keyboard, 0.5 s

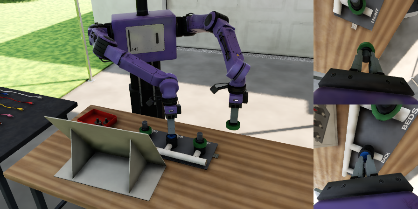R 24 717 1037, 1 98 -21, -7 21 97, 11. L 282 639 994, 0 100 0, 25 0 97, 23. Base. Camera 799, -3 49 87, 100 6 0

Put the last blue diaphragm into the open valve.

R> d1 f8 s6 i10 j1 x11 L> x11
